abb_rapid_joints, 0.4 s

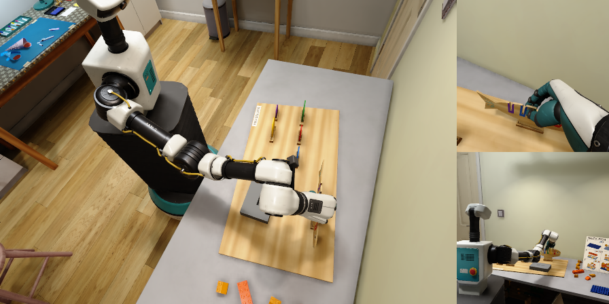R joints 72 23 52 37 -76 6, 738 -378 133, 14 43 -89, 98 -18 7, 0, tips 15 40 124, 24 54 126, 7 55 125, -10 40 63, -21 39 57. Torso joints 219. Base. Camera 605 -672 864, -20 51 -84, 98 16 -14
MoveAbsJ [72.1,23.2,52.1,36.6,-75.7,5.7], vmax, fine, tool0;
g_MoveTo 0.0;
Set_thumb [15.4,39.5,124.0];
Set_index [24.3,53.7,125.5];
Set_middle [6.6,54.6,125.0];
Set_ring [-9.8,39.9,62.9];
Set_little [-20.7,39.0,56.8];
Set_torso [218.6];
Set_base [0.0,0.0,0.0];

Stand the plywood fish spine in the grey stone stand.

MoveAbsJ [73.0,23.3,52.3,36.4,-76.8,6.1], vmax, fine, tool0;
Set_thumb [16.3,49.9,120.2];
Set_index [23.0,48.5,123.7];
Set_middle [6.1,50.6,123.1];
Set_ring [-9.8,39.8,58.8];
Set_little [-19.8,38.9,54.5];
Set_base [0.0,0.2,0.0];
